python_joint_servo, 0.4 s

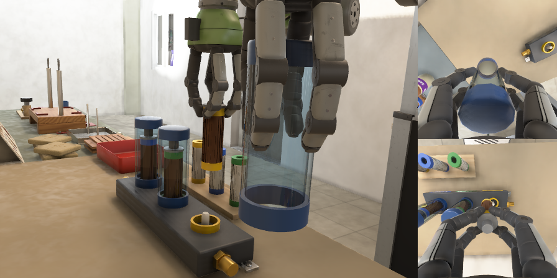R joints -40 18 56 36 125 141 55, 485 141 224, 0 1 -100, -34 94 0, 5, tips 19 -11 144, 18 10 144, -18 10 144, -18 -11 145. L joints 30 5 79 28 58 -145 107, 502 438 251, 0 0 -100, -20 -98 0, 35, tips 19 25 145, 18 -26 145, -18 -26 146, -18 26 145. Torso joints 813. Base. Camera 617 707 300, -21 -95 -21, -98 21 3
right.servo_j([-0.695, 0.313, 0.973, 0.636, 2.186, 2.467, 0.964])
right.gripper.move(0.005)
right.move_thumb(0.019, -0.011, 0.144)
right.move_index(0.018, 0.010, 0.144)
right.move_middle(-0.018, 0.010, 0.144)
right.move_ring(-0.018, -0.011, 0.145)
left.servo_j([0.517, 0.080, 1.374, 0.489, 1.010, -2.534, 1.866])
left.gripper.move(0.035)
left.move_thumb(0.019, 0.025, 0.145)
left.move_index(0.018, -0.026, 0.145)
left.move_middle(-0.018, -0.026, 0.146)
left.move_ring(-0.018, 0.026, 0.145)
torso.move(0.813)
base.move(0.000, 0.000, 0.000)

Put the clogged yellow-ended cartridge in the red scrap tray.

right.servo_j([-0.554, -0.042, 1.285, 0.724, 2.083, 2.595, 0.721])
right.gripper.move(0.000)
right.move_thumb(0.018, 0.006, 0.136)
right.move_index(0.019, -0.017, 0.128)
right.move_middle(-0.017, -0.017, 0.128)
right.move_ring(-0.018, 0.018, 0.128)
left.servo_j([0.517, 0.084, 1.370, 0.489, 1.009, -2.532, 1.864])
left.gripper.move(0.021)
left.move_thumb(0.018, -0.013, 0.125)
left.move_index(0.020, 0.029, 0.106)
left.move_middle(-0.016, 0.029, 0.107)
left.move_ring(-0.016, -0.028, 0.108)
